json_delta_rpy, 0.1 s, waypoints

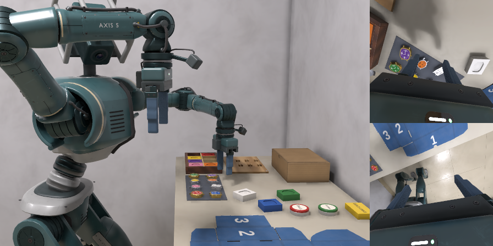R 306 -326 1114, 0 0 -100, 0 -100 0, 110. L 445 206 859, -1 0 -100, 48 -88 0, 59. Base. Camera 463 -1136 1246, -12 98 -16, 99 12 -1

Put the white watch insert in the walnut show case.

{"right": {"position": {"x": 0.0, "y": -0.1, "z": -0.1}, "rotation": {"roll": 0.1, "pitch": 0.0, "yaw": 0.0}}, "left": {"position": {"x": 15.0, "y": -27.0, "z": 0.0}, "rotation": {"roll": -0.3, "pitch": 0.0, "yaw": -1.2}}}
